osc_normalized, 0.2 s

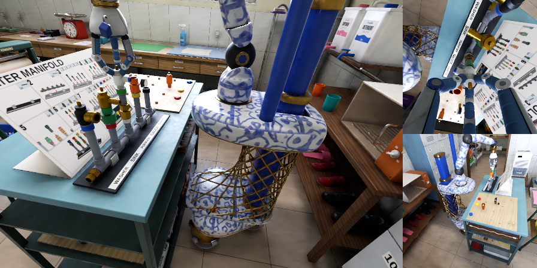R 409 261 1067, 6 -5 -100, 100 -7 6, 16, tips 0 -16 146, 13 9 146, -15 7 147. Base. Camera 99 754 1235, 9 -81 -58, -99 -16 6

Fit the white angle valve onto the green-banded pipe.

[0.000, 0.004, -0.009, 0.000, 0.000, 0.000, 0.99, 0.000, 0.000, 0.000, 0.000, 0.000, 0.000, 0.000, 0.000, 0.000, 0.000, 0.000, 0.000]
